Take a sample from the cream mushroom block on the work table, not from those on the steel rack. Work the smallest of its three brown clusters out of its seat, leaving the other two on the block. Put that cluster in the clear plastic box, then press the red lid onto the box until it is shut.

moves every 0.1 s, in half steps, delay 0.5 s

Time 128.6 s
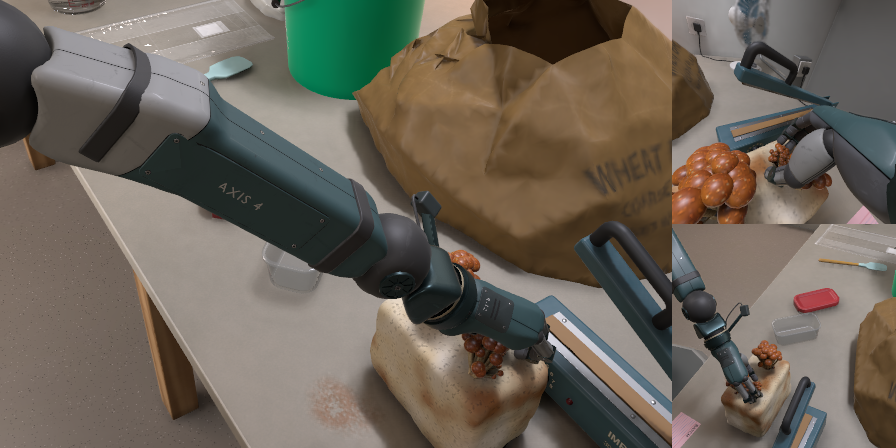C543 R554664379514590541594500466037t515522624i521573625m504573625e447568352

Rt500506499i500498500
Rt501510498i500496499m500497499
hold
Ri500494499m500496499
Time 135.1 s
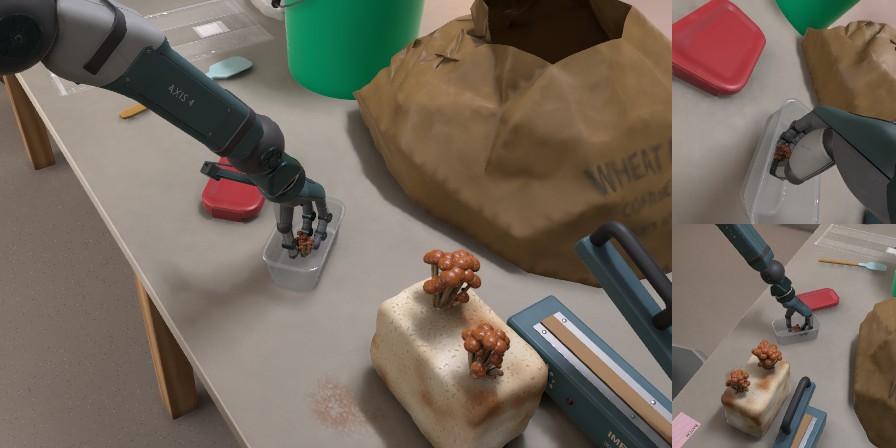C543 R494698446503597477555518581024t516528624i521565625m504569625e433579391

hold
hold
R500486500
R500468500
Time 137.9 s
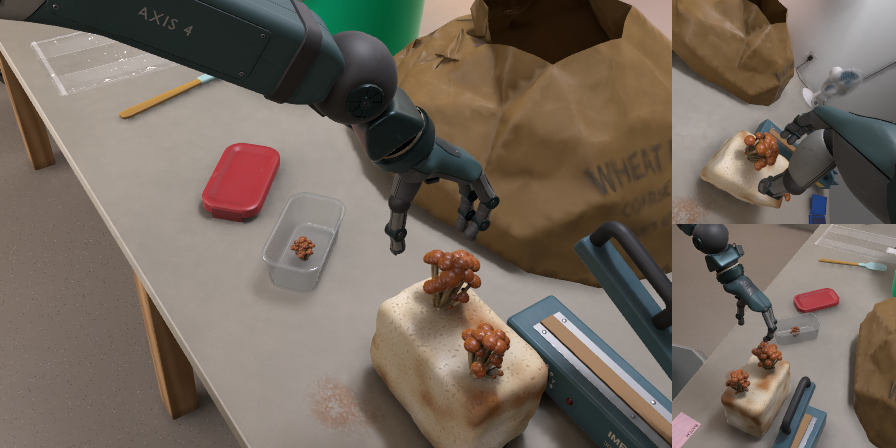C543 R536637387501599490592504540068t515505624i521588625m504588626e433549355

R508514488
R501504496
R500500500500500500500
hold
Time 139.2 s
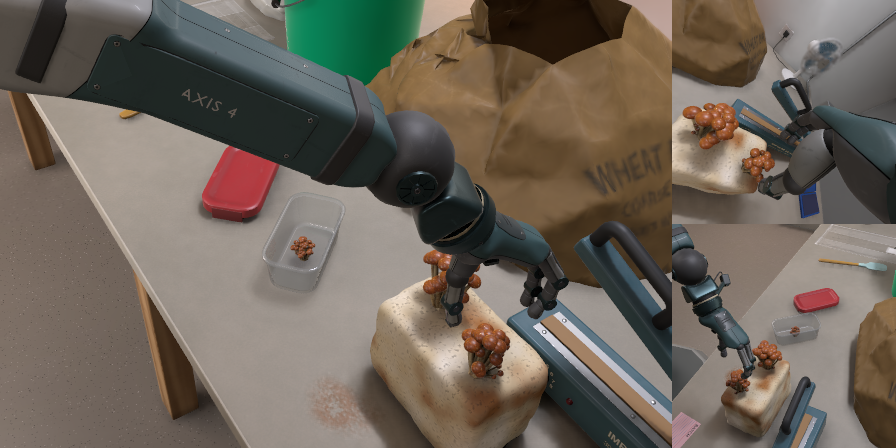C543 R547643371503600492596500528068t515505624i521588625m504588626e439555350

R500532500
R500524500
R500518500
R498512500
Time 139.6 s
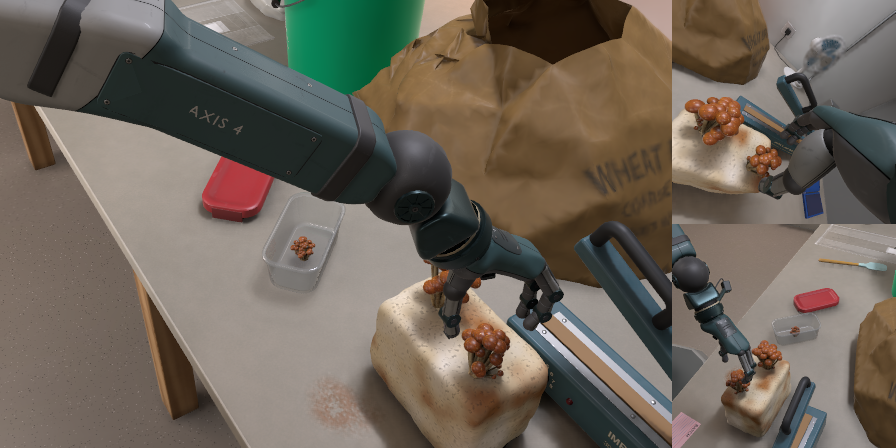C543 R547649371502600492596500528067t515506624i521587625m504587626e440557350

hold
hold
hold
Rt500513500i500488500m500488500
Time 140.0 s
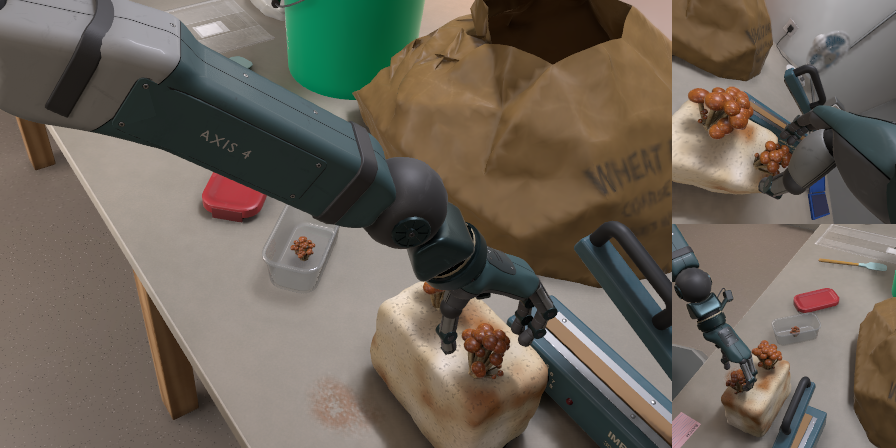C543 R547655371503600492596500528066t515506624i521587625m504587626e443560351

hold
Rt500512500i500488500m500488500
Rt500501500i500499500m500499499
Rt500503499i500498499m500499499
Rm500500499
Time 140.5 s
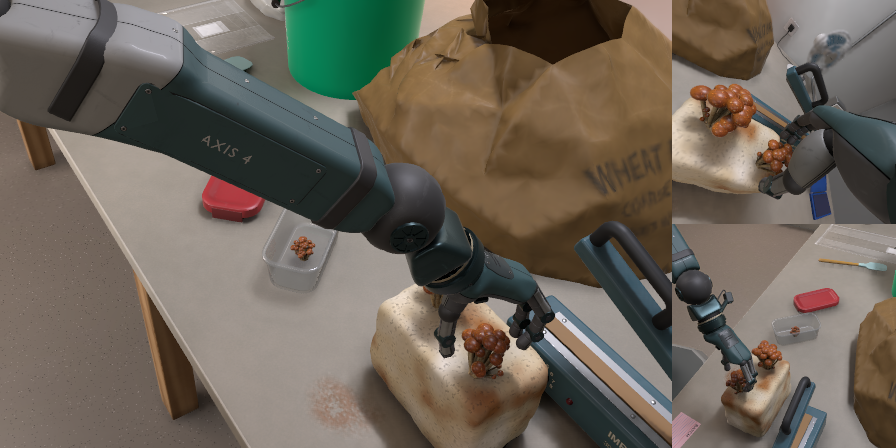C543 R547656372503600492596500528061t515509624i521585625m504585626e443561351

Rt500505500i500497500m500498500
Rt500504500m500497500
hold
Rt500504500i500497500
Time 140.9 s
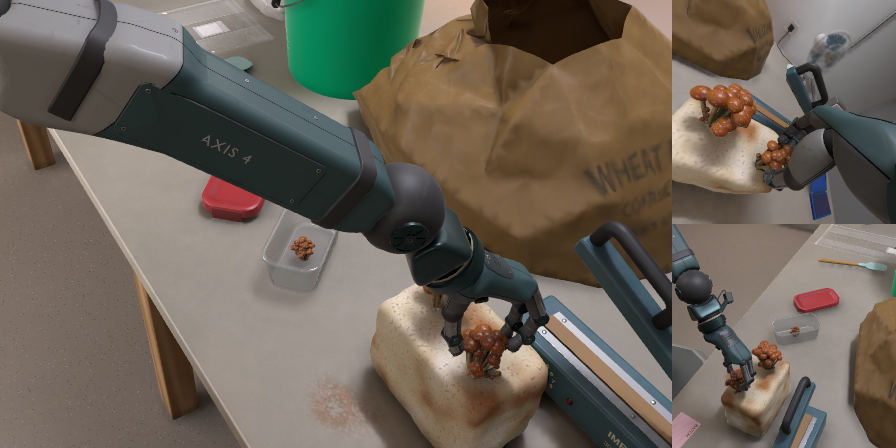C543 R547656372503600492596500528045t515517624i521576625m504577625e443561351

Rt500505500
R500498500m500497499
R500496500
R500496502502500498500
R501498504
R501498504502500498500
R501500504501502496500
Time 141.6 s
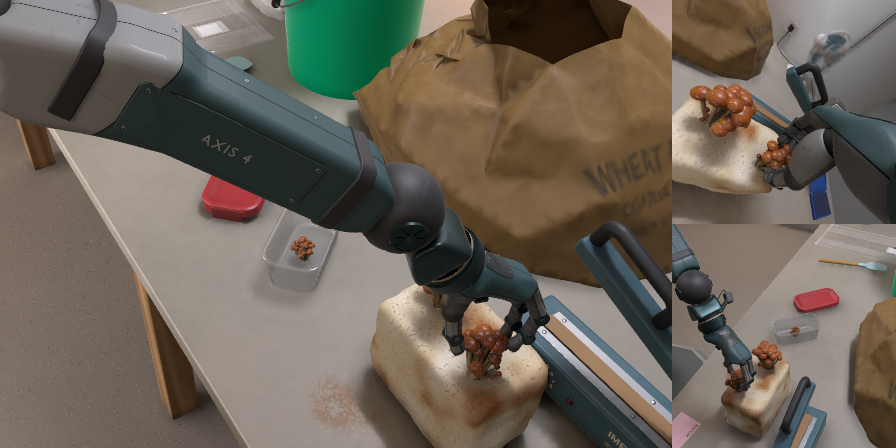C543 R547656372503600492596500528043t515518625i522575625m504576625e443560351

hold
R500502502
R500502500500500500500
hold
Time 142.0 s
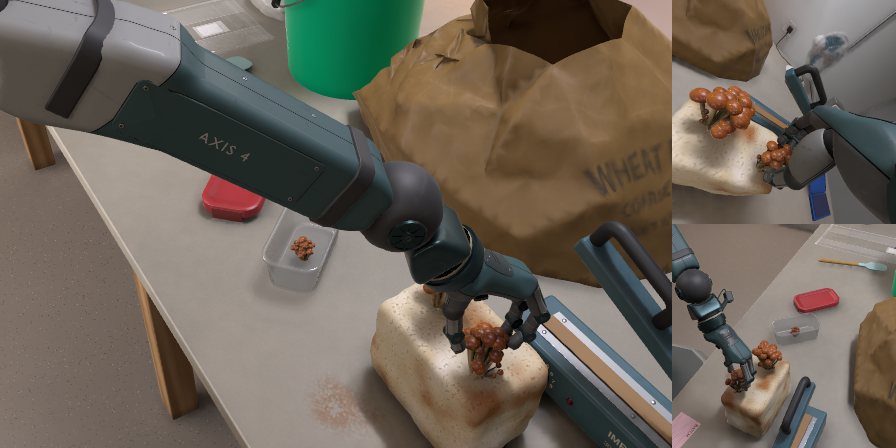C543 R547655372504600492596499528043t515518625i522575625m504576625e443560351

R500500500
hold
hold
hold
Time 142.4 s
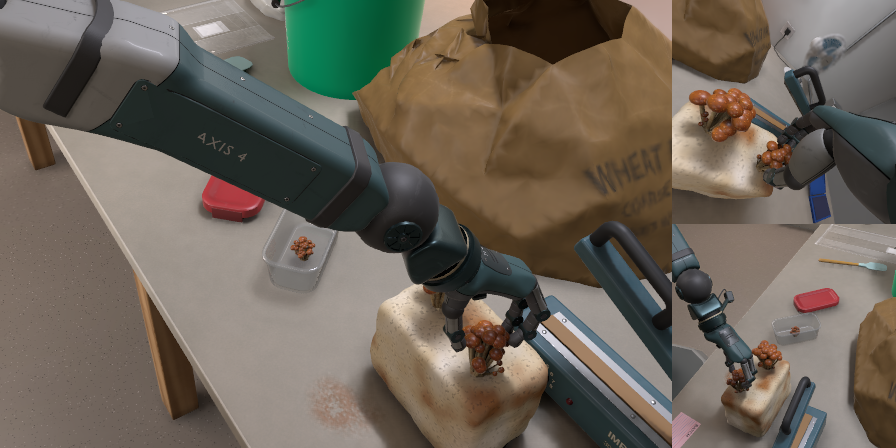C543 R547656373505600493596497527043t515518625i522575625m504576625e442560351

R500502500t500507499i499496499m500497500
R500504500t500508499
R500506500t501509498i499495499m500496499
R500506500
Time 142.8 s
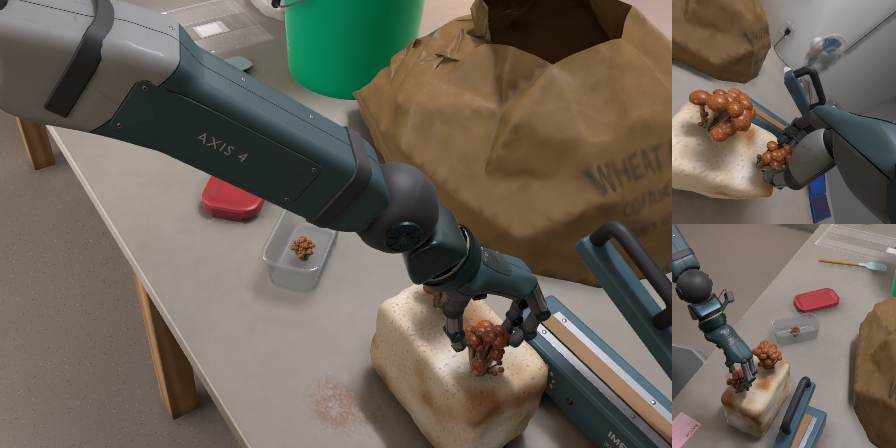C543 R547656373505600493596497527042t515518625i522575625m504576625e442560351

R500506500
hold
R500508500
hold
hold
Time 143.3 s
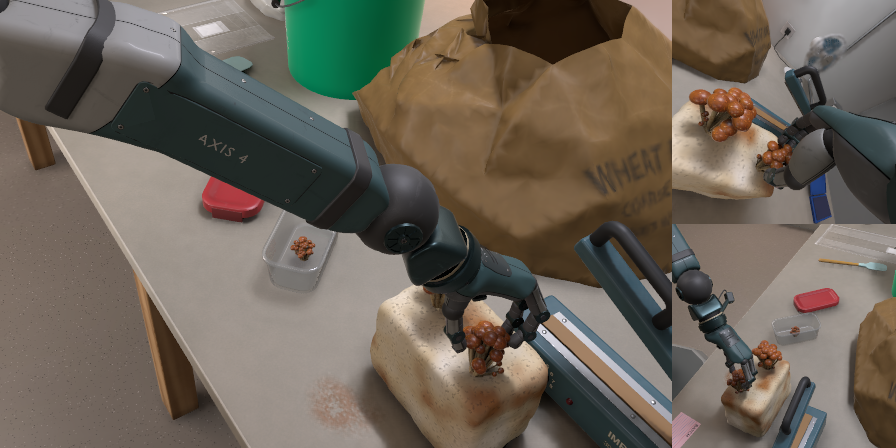C543 R547656373506600493596496527041t515519624i521574625m504575625e443560351

R498508498
hold
hold
R500504498t500506500i500496500m500497500
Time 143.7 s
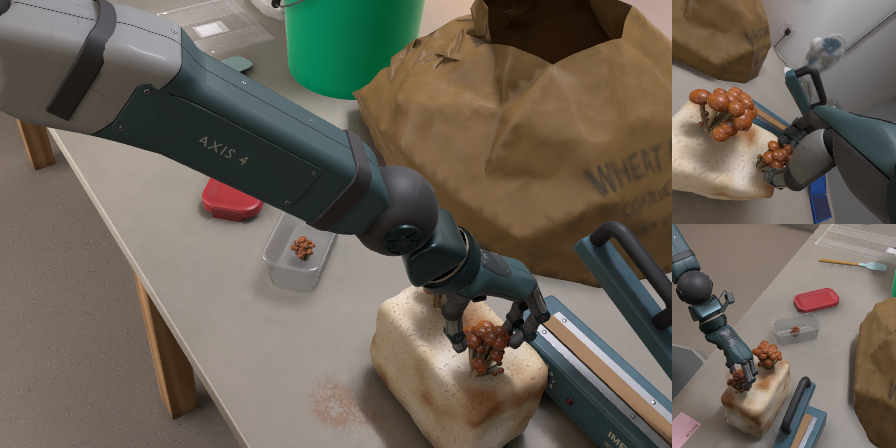C543 R547656373506600493596496527041t515519624i521574625m504575625e443560351

R500500498t500502500i500499500m500499500
Rt500499500i500501500m500501500
Rt500497500i500503500m500503500
Rt500495500i500505500m500505500
Rt500490500i500511500m500511500
Ri500510500m500508500
Ri500506500
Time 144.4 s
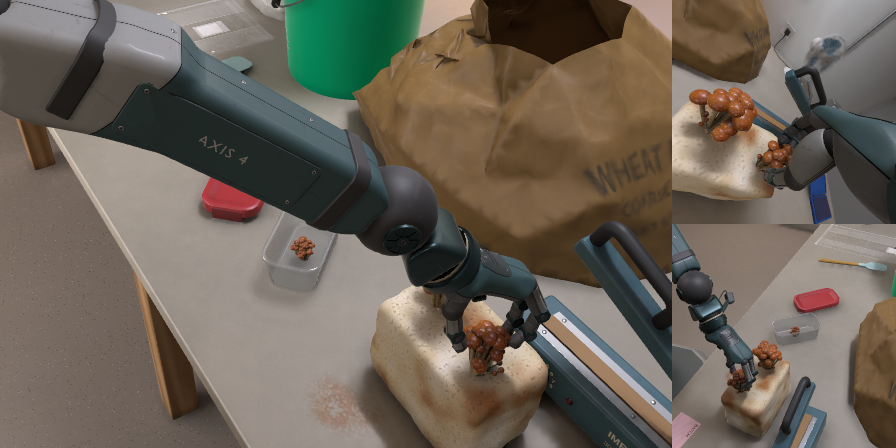C543 R547656373506600493596496527042t515518624i521575625m504576625e443560351

Ri500501500
hold
hold
Rm501500500
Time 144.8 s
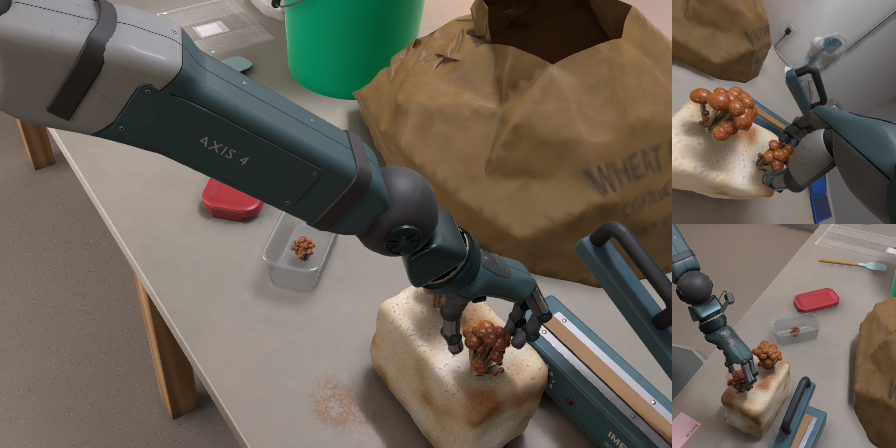C543 R547657373505600493596497527058t515511624i521584625m504584625e443560351

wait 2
R500484500
R500466500
R498446500
R497432503500498500500t500507500i500494500m500494500
R487430517496492501500t500513500i500488500m500488500
R475438534491482504500t500512500i500488500m500488500
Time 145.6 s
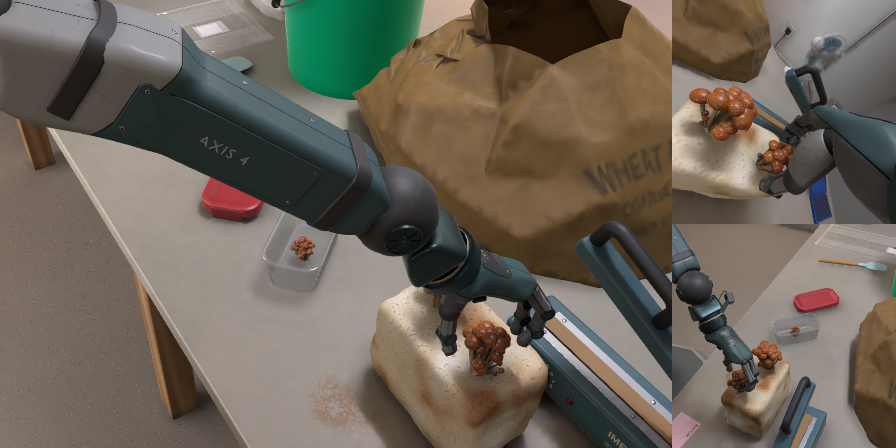C543 R547656373505600493596497527065t515507624i521587625m504587625e442560351

R456462559483468506500t500511500i500488500m500488500
R442486579477458507500t500509500i500490500
R433500587475452508500t500507500i500495500m500495500
R430504590475450508500t500502500i500496500m500496500
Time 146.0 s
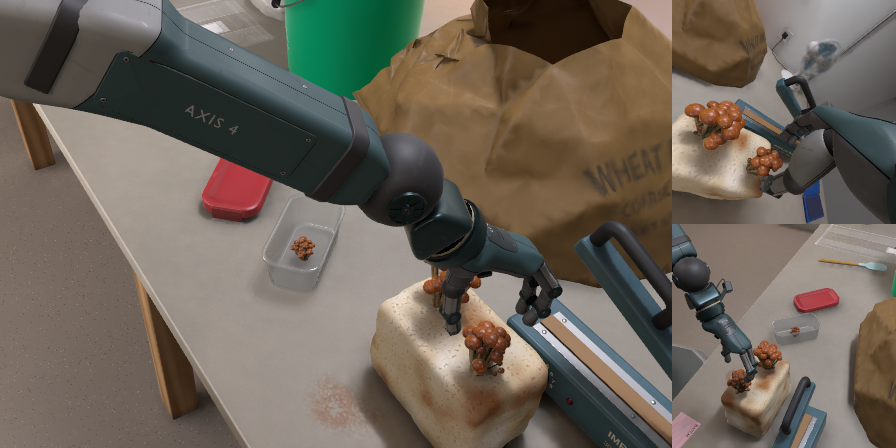C543 R547646373506600493596497528062t515508624i521585625m504585625e439555351

R430506590477450507500t500499500i500499500m500499500
R430506591477448505500t500503499i500496499m500498499
R430510591479448505500t500502500i500499500m500499500
R430516590479448505500t500503500i500498500
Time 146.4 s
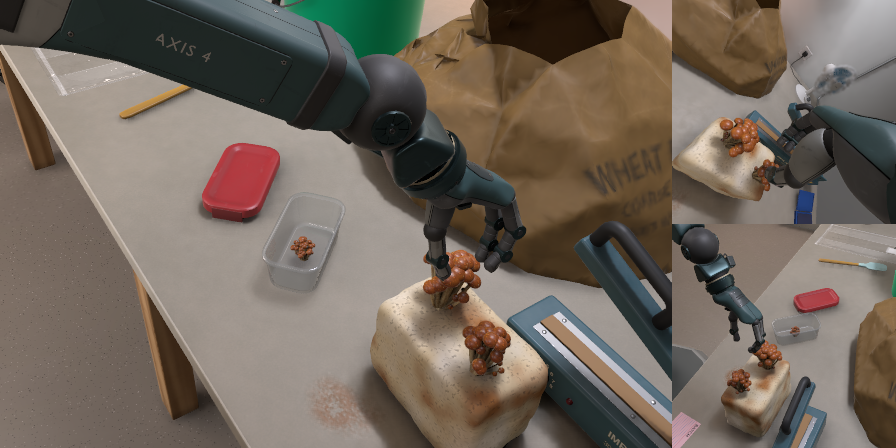C543 R538637384505598483588504548032t515523624i521570625m504570625e434550355

R429522588479448505500t500506499i500496500m500498500
R429528586480448504500t500500501i500501500m499500500
R431534585480448502500t500498500
R433536585482448502500m500501500
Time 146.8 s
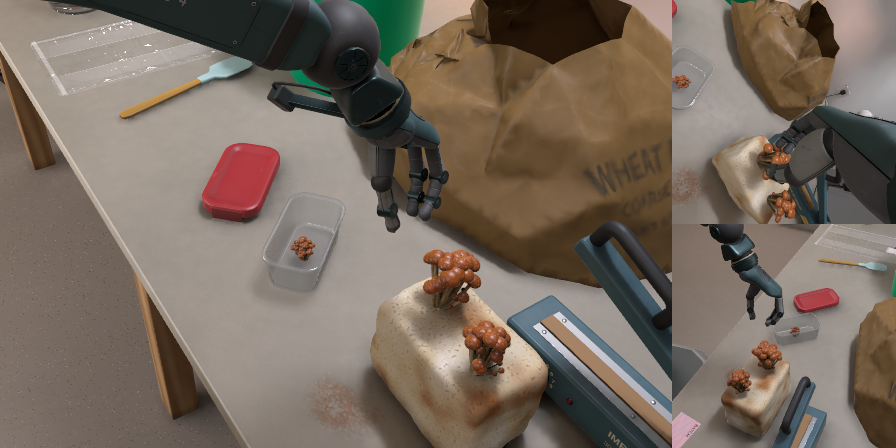C543 R522638405512593466559521578025t515526624i521565625m505567625e428547365

R432542581482448502500t500499500
R434546578484450502500
R436550578484450502500
R437552576484450502500
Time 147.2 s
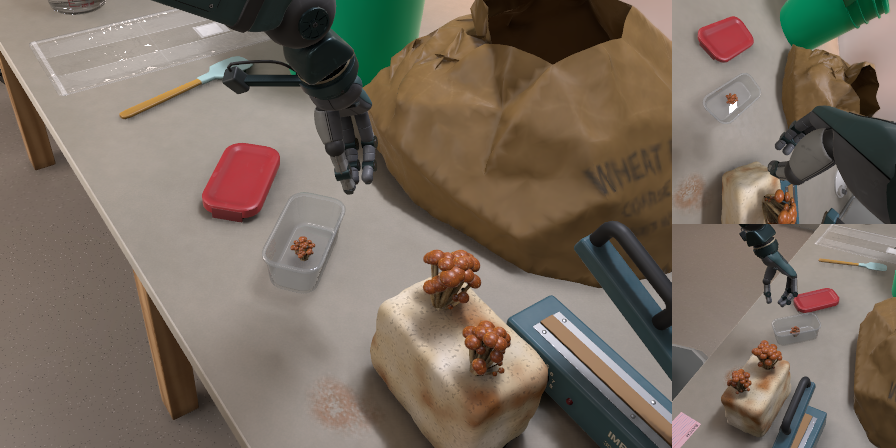C543 R510642420522589460529534590019t515530624i521563625m504566625e425548372

R437554574486452501500
R437554574486452501500
R439554573486452501500
R438554571486452503500
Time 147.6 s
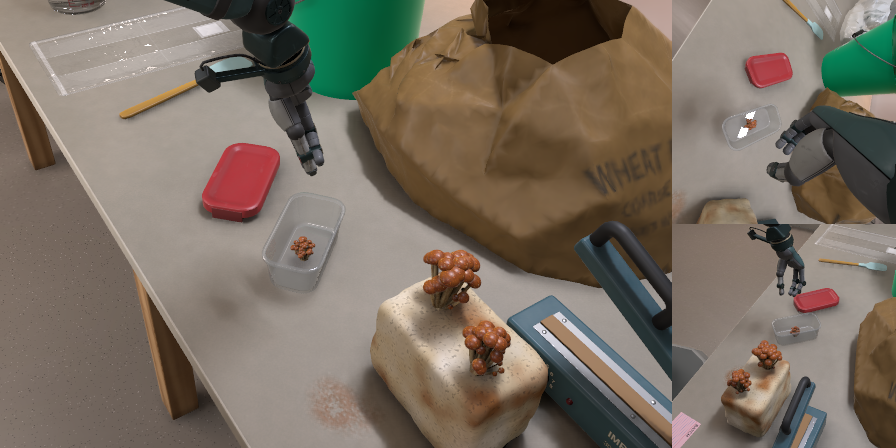C543 R494652440539583460488547587024t515527624i521566625m504567625e422555385

R438554571486452503500
R440554571488452501500
R440554571490452502500
R442552568488452503500
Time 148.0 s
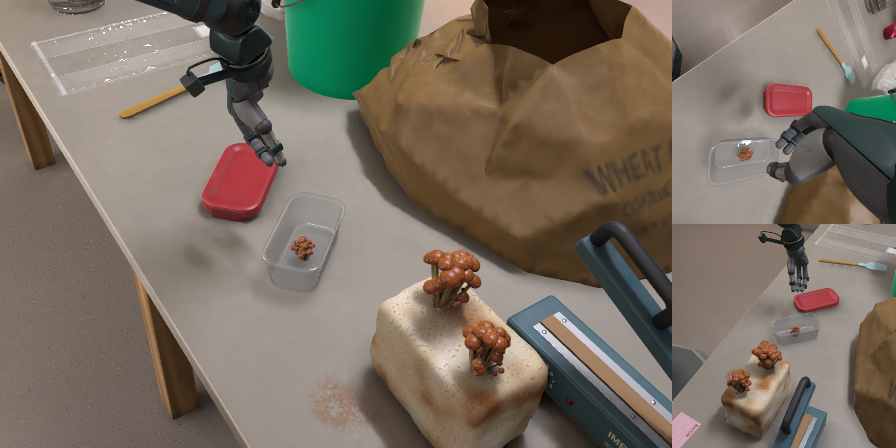C543 R482664456551580468457556571024t515528624i521566625m504567625e419565396

R448548561490458502500
R457540553492464502500
R468530540494474501500
R479520525496484501500
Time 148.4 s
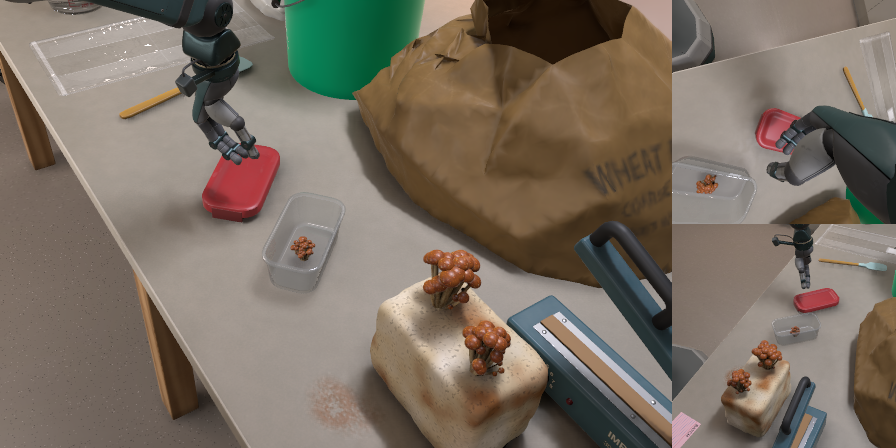C543 R469676472559578480435560546024t515528624i521566625m504567625e415579407

R490510510500492500500
R497502503
R500498500500500500500
hold
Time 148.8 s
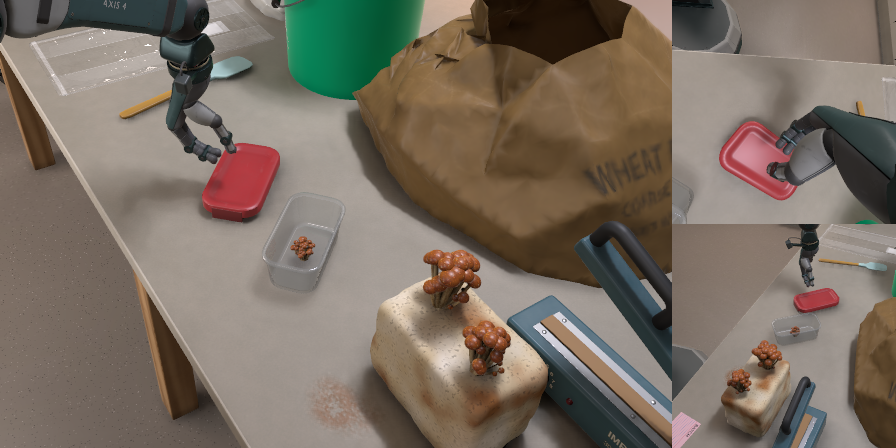C543 R459684484561578492424562522024t515528624i521566625m504567625e411592413

hold
hold
R502512500
R502528500
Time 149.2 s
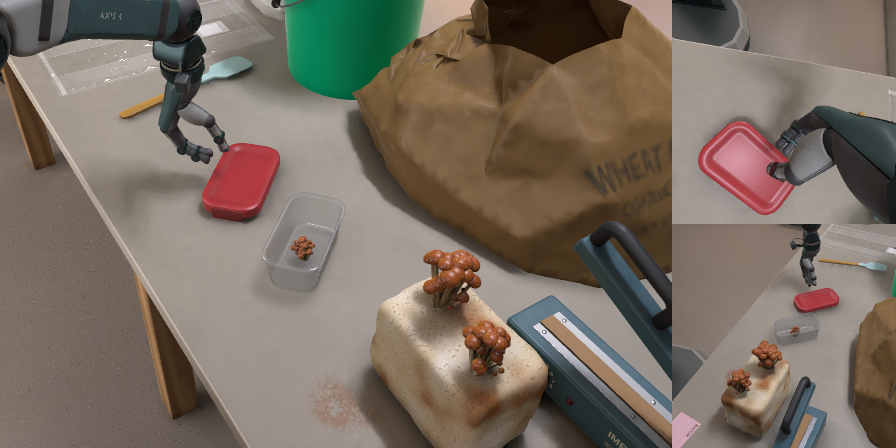C543 R456687487562579496423562515024t515528624i521566625m504567625e410598415

R502540498
R503542497
R502536498
R502526500
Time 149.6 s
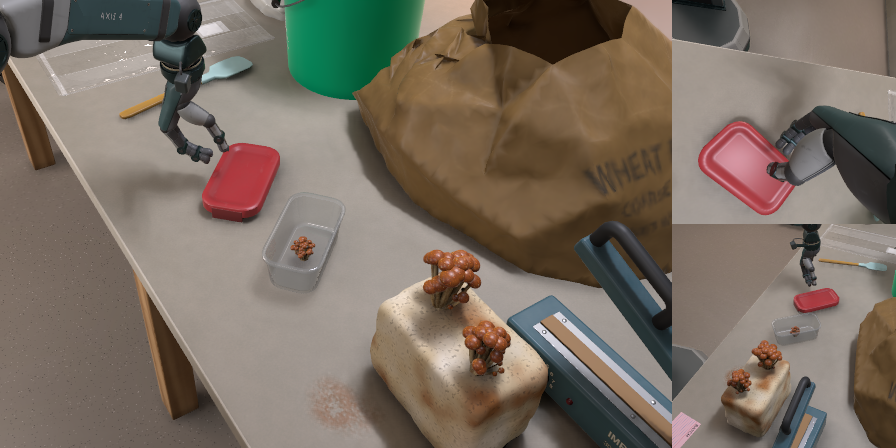C543 R457687487562579495423562515024t515528624i521566625m504567625e410599415

R500514500
hold
hold
hold
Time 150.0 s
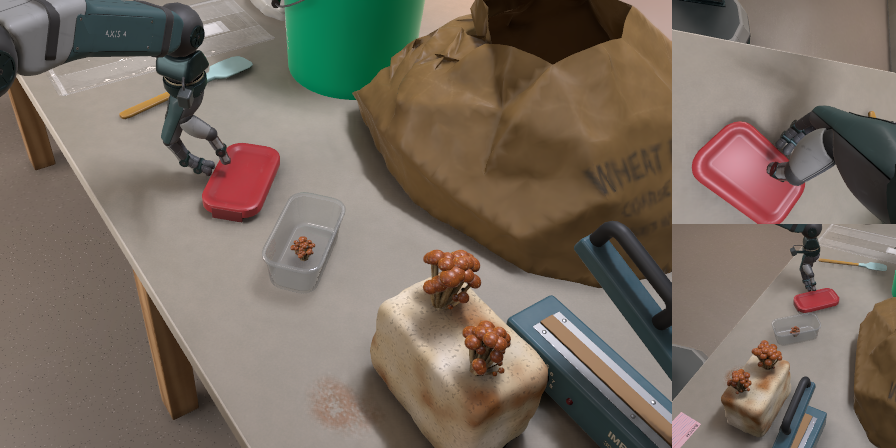C543 R457695487561579495422561515024t515528624i521566625m504567625e410605415

Rt500505500i500496500m500496500
hold
Rt500505500i500495500m500496500
Rt500499500i500498500m500496500
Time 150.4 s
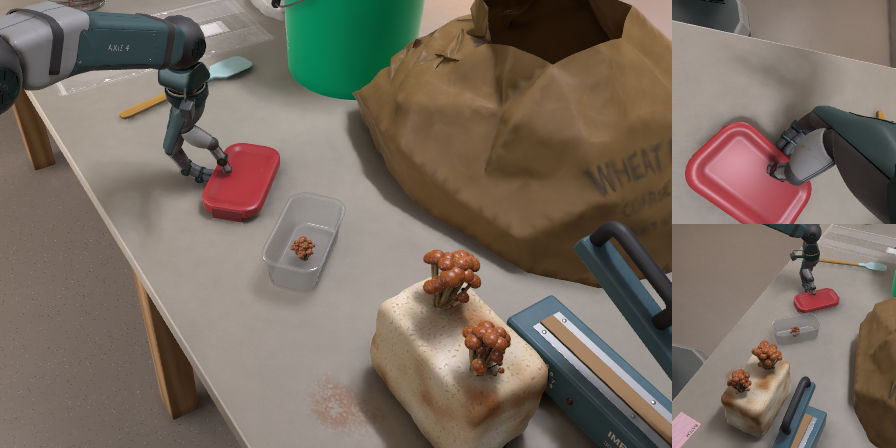C543 R457698487562579495423562515024t515528624i521566625m504566625e410609415

Ri500501500m500495500
Ri500501500m500495500
Rt500506499i500497500m500501500
R500500500t501510498i500494499m500501500
Rm500501499
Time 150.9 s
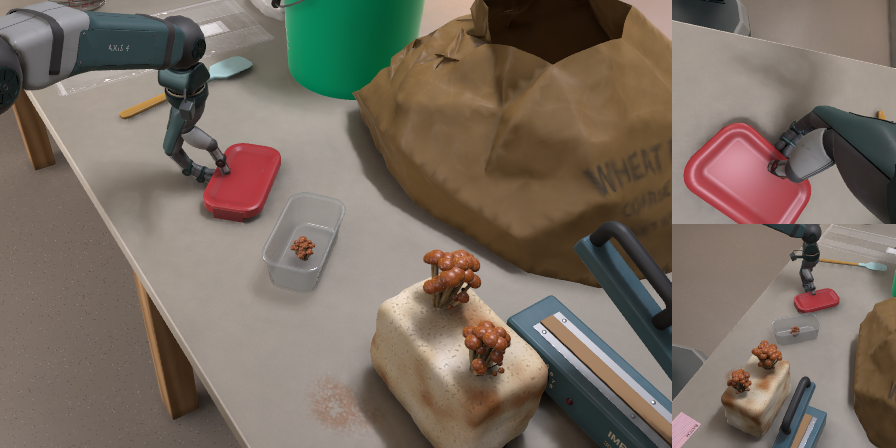C543 R457698487562579495423562515017t515530625i521562626m504562625e410609415

Ri500495498m500498499
Rt500506499
hold
hold
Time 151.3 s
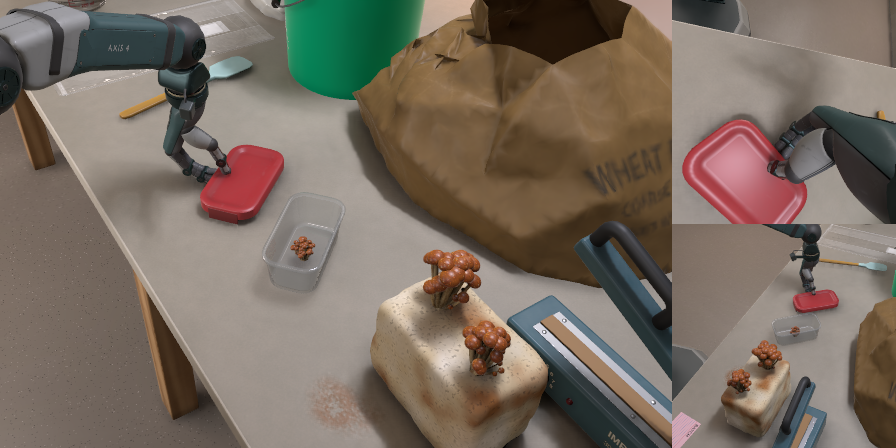C543 R457698487562579495423562515015t515531624i521562626m504560626e410609415

Rt500506498
hold
R502494500
R502482498
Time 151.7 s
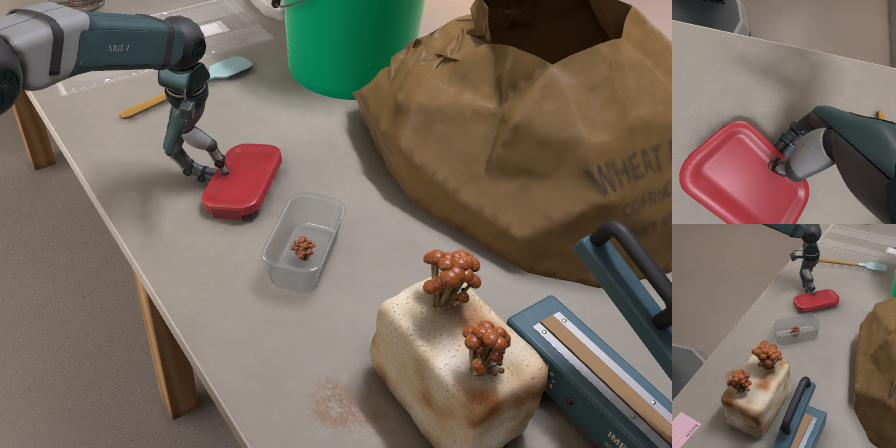C543 R457698487562579495423562515012t515534624i521560625m504560625e410609415

R506468492
R513460487
R521454477498502500500
R533450464
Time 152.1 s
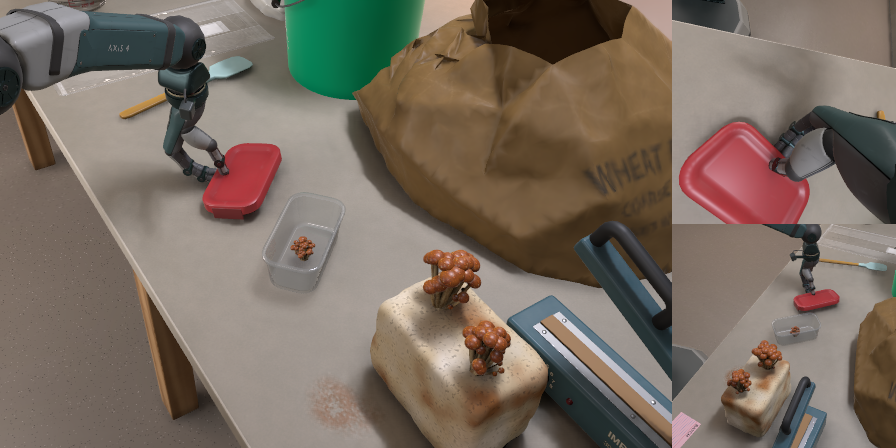C543 R457698487562579495423562515011t515534624i521560625m504560625e410608415

R543450453498504500500
R551456445496506501500
R556470440497506503500
R560482437497506503500
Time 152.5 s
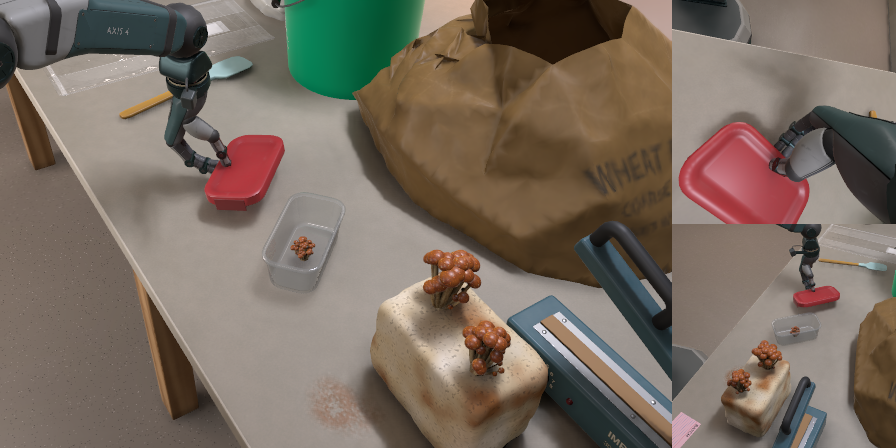C543 R460690484562579495423562515011t515534624i521560625m504560625e412598413

R561490435497506503500
R561492435497506503500
R558494440498506502500
R551494445498506500500
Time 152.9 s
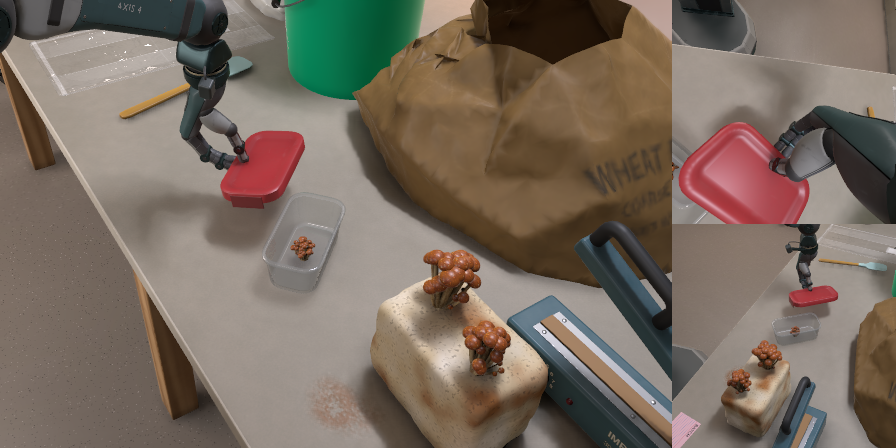C543 R470681473561579491423561516011t515534624i521560625m504560625e417587408

R539494456
R526496472498502500500
R515498484
R507500494
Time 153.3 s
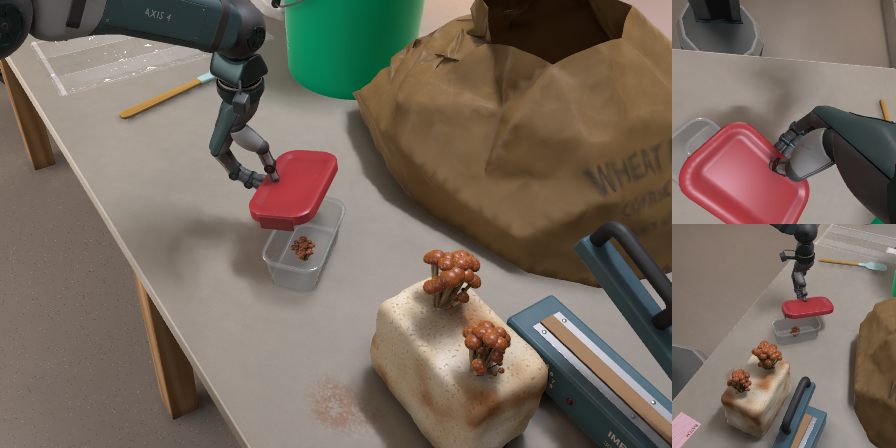C543 R482679460559580487422560518011t515534624i521560625m504560625e422584403

R502498498
hold
hold
hold
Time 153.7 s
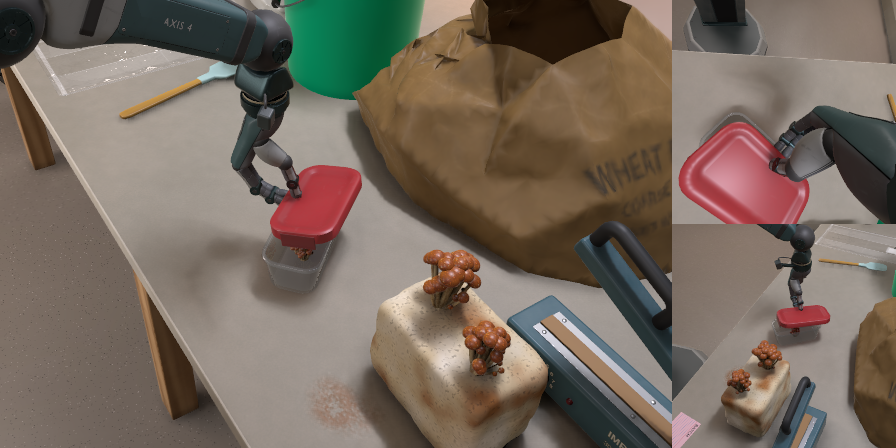C543 R490679452558580485422560519011t515534624i521560625m504560625e427582399

R490506494
R481512488502496498500
R474518483503494497500
R474520483502494498500
R483522487
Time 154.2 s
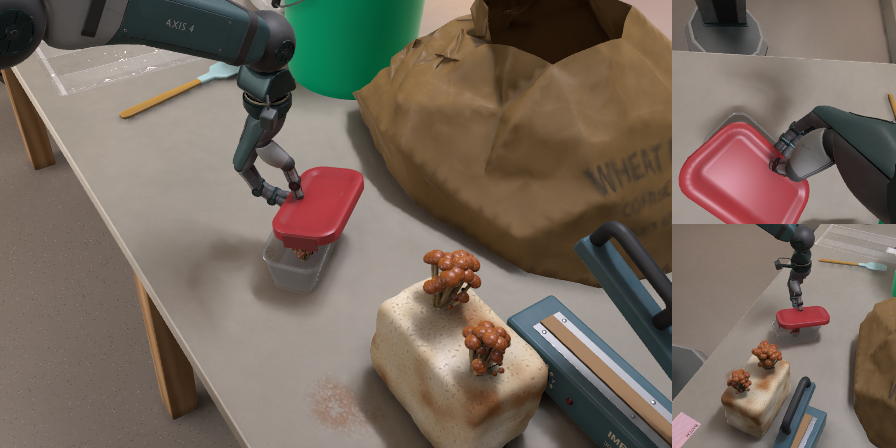C543 R490678451558580485422560519011t515534624i521560625m504560625e428582398

R493524495
R498524498500500500500
R500522500
R502512500t501506499m500497499
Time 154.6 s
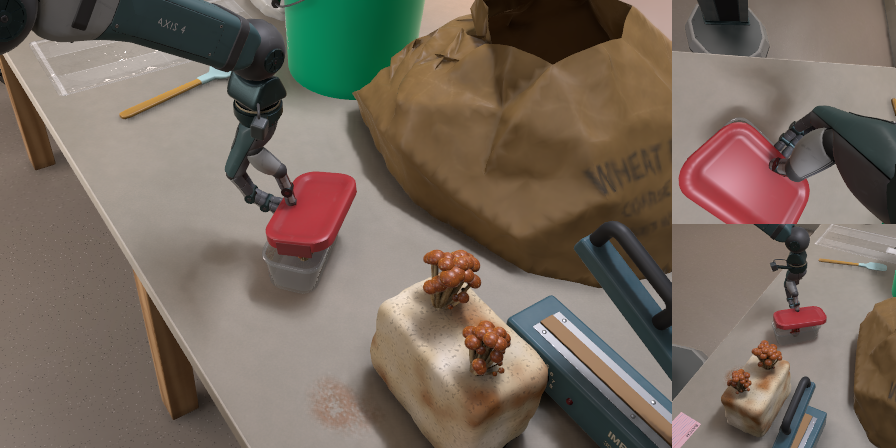C543 R486681449559579487423561518011t515534624i521560625m504560625e426578398

R504504499
hold
hold
hold
